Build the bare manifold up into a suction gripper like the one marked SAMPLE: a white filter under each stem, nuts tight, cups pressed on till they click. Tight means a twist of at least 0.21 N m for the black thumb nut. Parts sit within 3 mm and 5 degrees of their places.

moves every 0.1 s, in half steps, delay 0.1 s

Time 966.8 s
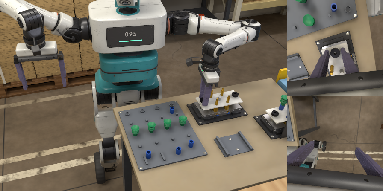C539 R409688485500600500401500483128e364629545 L566733520500600500475500597037e617675574

L500500500500390500500
L500500500500390500500
L500500500500390500500
L500500500500390500500e502494500
L500500500500388500500
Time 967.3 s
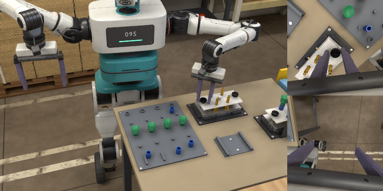C539 R409688485500600500401500483128e364629545 L566733520500600500404500527037e617675574

L500500500500388500500
L500502500500390500500
L500500500500390500500
L500500500500390500500
L500500500500388500500e500494498
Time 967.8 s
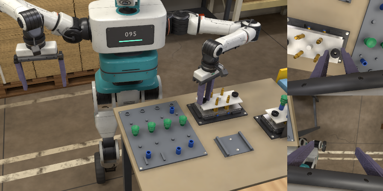C539 R409688485500600500401500483128e364629545 L566733520500600500429500430037e617675574

L500500500500388500500
L500500500500398500483
L500500500502440500500
L500500500502490500500
L500500500500546500500
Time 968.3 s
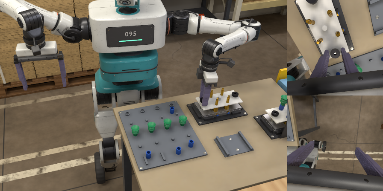C539 R409688485500600500401500483128e364628545 L566733520500600500510500400037e617675574

L500500500500590500500
L500500500500608500500
L500500500500610500500e502496500
L500500500500612500500
L500500502500612500500
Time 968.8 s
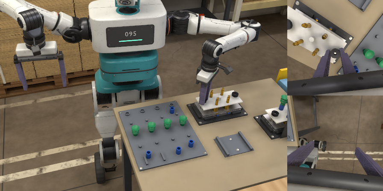C539 R409688485500600500401500483128e364628545 L566733520500600500431500428029e617675574

L500500502500610500500
L500500502500610500500
L502500502500612500500
L502500502500612500500e502496502
L502500502500610500500
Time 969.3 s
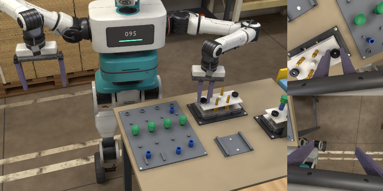C539 R409688485500600500401500483128e364628545 L566733520500600500401500514029e617675573

L502500502500610500500
L502500502500612500500
L502500500500612500500
L502500500500610500500
L504500501500610500500e500496500
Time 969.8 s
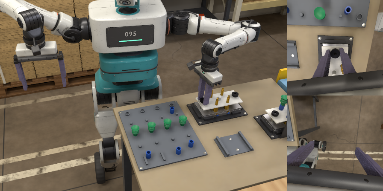C539 R409688485500600500401500483128e364629545 L565733520500600500463500593029e617676574

L504500501500610498500
L504500501500610498500
L502500500500612500500
L502500498500612500500
L502500498500610498500e502496498
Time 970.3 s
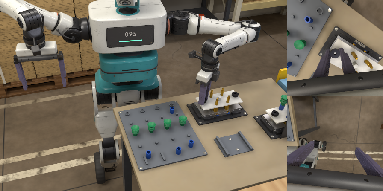C539 R409688485500600500401500483128e364629545 L565733520500600500562500579029e617676574

L502500498500602500510
L502500498500562500508
L502500498498510498500
L500500500498452500500
L500500500500410500500
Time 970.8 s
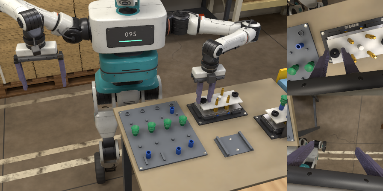C539 R409688485500600500401500483128e364629545 L566733520500600500597500524037e617675574

L500500500502392500500
L500500500500390500500
L500500500500390500500
L500500500500388500500e502494500
L498500500500388500500
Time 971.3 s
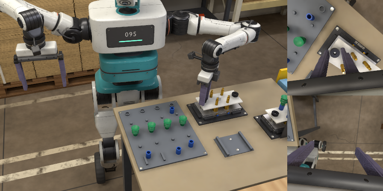C539 R409688485500600500401500483128e364629545 L566733520500600500537500593037e617676574

L500500500500390500500
L500500500500390500500
L500500500500388500500
L500500500498388500500
L500500500498390500500e503494505
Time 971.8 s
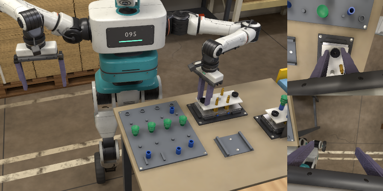C539 R409688485500600500401500483128e364629545 L566733520500600501438500578037e617675573

L500500500500390500500
L500500500500390500500
L500502500500390500500
L500500500500388500500
L500500500500388500500
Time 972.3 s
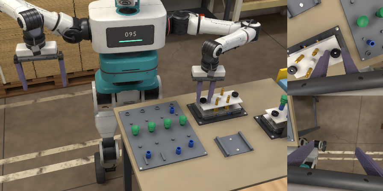C539 R409688485500600500401500483128e364629545 L566733520500600500401500486037e617675574

L500500500500390500500e502494500
L500500500500390500500
L500500500500390500500
L500500500500390500500
L500500500500396500500
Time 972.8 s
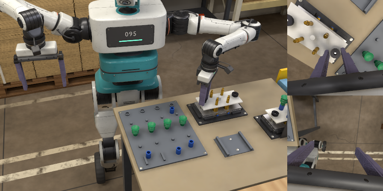C539 R409688485500600500401500483128e364629545 L566733520500600500463500407037e617675574

L500500500500434500500
hold
hold
hold
L500500500500504500483
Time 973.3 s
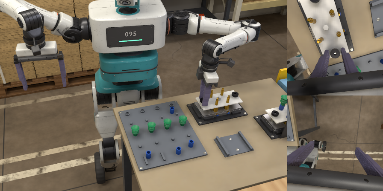C539 R409688485500600500401500483128e364629545 L566733520500600500512500401037e617675574

L500500500500512500500
L500500500500550500500
L500500500500590500500e502496500
L500500500500608500500
L500500500500610500500
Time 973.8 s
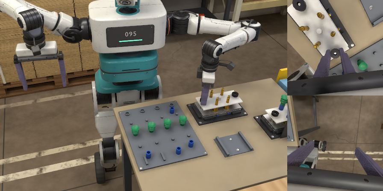C539 R409688485500600500401500483128e364629545 L566733520500600500476500403028e617675574

L500500502500610500500
L500500502500612500500
L500500502500612500500e502496500
L500500502500612500500
L502500502500610500500
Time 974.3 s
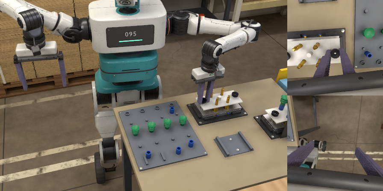C539 R409688485500600500401500483128e364629545 L566733520500600500404500473027e617675574

L502500502500610500500
L502500502500612500500
L502500502500612500500
L502500502500610500500e502496502
L502500500500610500500
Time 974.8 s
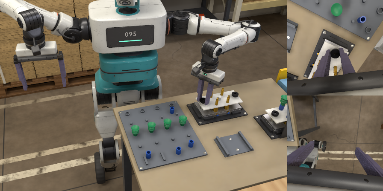C539 R409688485500600500401500483128e364629545 L565733520500600500428500570027e617676573

L504500501500610500500
L504500501500612500500
L504500501500612500500
L504500501500610500500
L504500499500610500500e500496500
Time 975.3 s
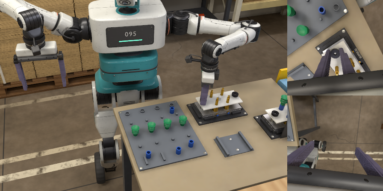C539 R409688485500600500401500483128e364629545 L565733520500600500525500597027e617676574

L502500498500610500500
L502500498500610500500
L502500498500602500510
L502500498500562500500
L502500498500510500500
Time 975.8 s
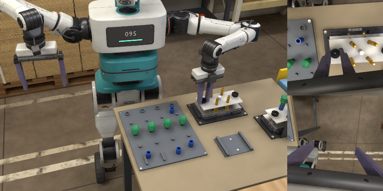C539 R409688485500600500401500483128e364628545 L565733520500600500595500530027e617676574

L502500498500452500500
L502500498500410500500
L500500500500392500500e502492500
L500500500500388500500
L500500500500388500500
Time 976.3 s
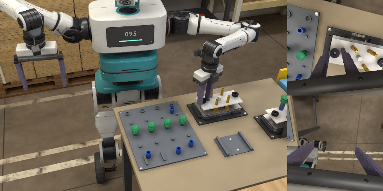C539 R409688485500600500401500483128e364629545 L566733520500600500564500577037e617675574

L500500500500390500500
L500500500500390500500
L500500500500388500500
L500500500500388500500
L500500500500390500500e502494500
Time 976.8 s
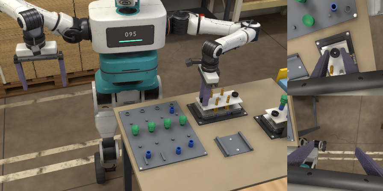C539 R409688485500600500401500483128e364629545 L566733520500600500475500597037e617676574

L500500500500390500500
L500500500500390500500
L500500500500390500500
L500500500500388500500
L500500500500388500500
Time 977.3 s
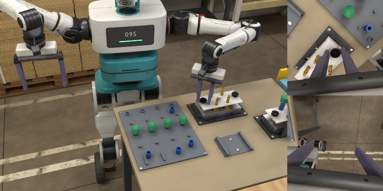C539 R409688485500600500401500483128e364629545 L566733520500600500404500527037e617675574

L500500500500390500500e502494500
L500500500500390498500
L500500500500388498500
L500500500500390500500
L500500500500390500500
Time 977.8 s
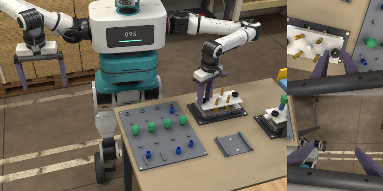C539 R409688485500600500401500483128e364629545 L566733520500600500429500430037e617675574

L500500500500388500500
L500500500500396500482
L500500500500440500500e500494498
L500500500500490500500
L498500500500546500500
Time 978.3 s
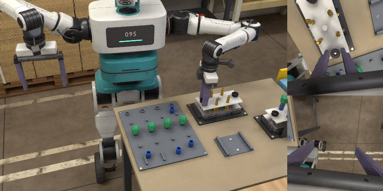C539 R409688485500600500401500483128e364629545 L566733520500600500510500400037e617674574

L500500500500590500500
L500500500500608500500
L500500500500612500500
L500500500500612500500
L500500500500610500500e502496500
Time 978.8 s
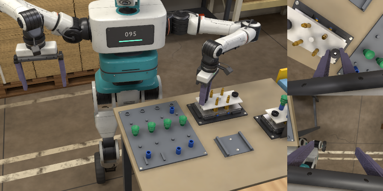C539 R409688485500600500401500483128e364629545 L566733520500600500438500421029e617675574

L500500502500610500500
L500500502500612500500
L502500502500612500500
L502500502500610500500
L502500502500610500500
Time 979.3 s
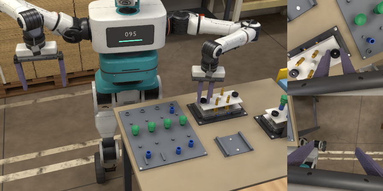C539 R409688485500600500401500483128e364629545 L565733520500600500403500524029e617675574

L502500502500612500500e500496500
L502500500500612500500
L502500500500610500500
L504500501500610500500
L504500501500610500500
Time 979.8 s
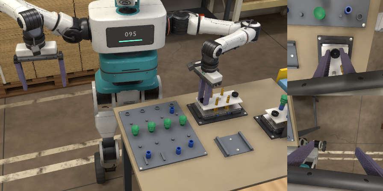C539 R409688485500600500401500483128e364629545 L565733520500600500463500593029e617675574

L504500501500610498500e500496498
L504500499500612498500
L504500499500612500500
L504500499500610500500
L502500498498610500500
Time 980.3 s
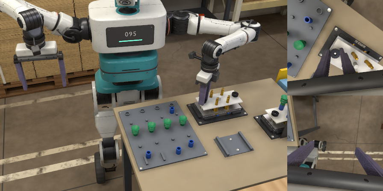C539 R409688485500600500401500483128e364629545 L565733520500600501562500579028e617676574

L502500498498602500500
L502500498498564500500
L502500498500524500500
hold
hold
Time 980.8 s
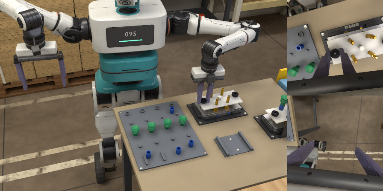C539 R409688485500600500401500483128e364629545 L565733520500600500598500519028e617676574

L502500498498496500510
L502500498498486500509
L502500498500448500500e502492500
L502500498500408500500
L500500498500390500500
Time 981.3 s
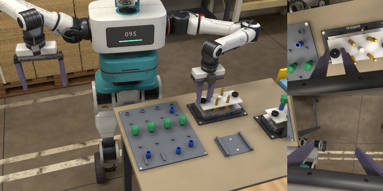C539 R409688485500600500401500483128e364629545 L566734520500600500593500536038e617676574

L500500500500388500500
L500500500500390500500
L500500500500390500500
L498500500500390500500
L498500500500388500500e502494500
